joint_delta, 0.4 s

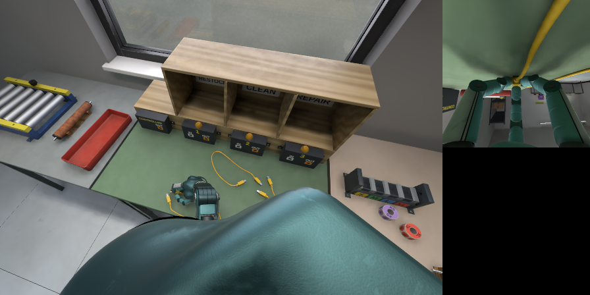R joints 39 -15 116 15 -63 -125, 397 -91 19, 59 46 -67, -27 89 37, 14, tips 0 -17 152, 15 9 152, -10 6 153. Torso joints 706. Base. Head -43 57. Camera 80 -48 768, 39 -37 -84, -69 -73 0

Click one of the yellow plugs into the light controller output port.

R502505522501470520487t500504498i493496496m508496496 B500500500
